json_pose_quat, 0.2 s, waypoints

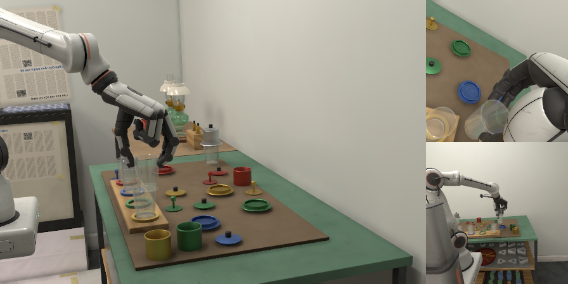R 477 -239 979, 0 -2 -100, 97 -25 1, 51, tips 22 29 177, 34 101 178, 9 101 178, -14 60 80, -31 59 73. Base. Camera 307 -1441 1270, 26 94 -21, 96 -28 -3
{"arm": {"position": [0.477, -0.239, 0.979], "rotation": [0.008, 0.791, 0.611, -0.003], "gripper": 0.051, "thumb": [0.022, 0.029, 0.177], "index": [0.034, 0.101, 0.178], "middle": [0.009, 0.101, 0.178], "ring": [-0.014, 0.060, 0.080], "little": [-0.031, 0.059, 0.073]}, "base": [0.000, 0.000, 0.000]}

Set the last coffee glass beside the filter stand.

{"arm": {"position": [0.486, -0.197, 0.996], "rotation": [0.003, 0.737, 0.675, -0.001], "gripper": 0.036, "thumb": [0.022, 0.039, 0.175], "index": [0.033, 0.096, 0.177], "middle": [0.009, 0.096, 0.177], "ring": [-0.015, 0.061, 0.079], "little": [-0.030, 0.059, 0.073]}}
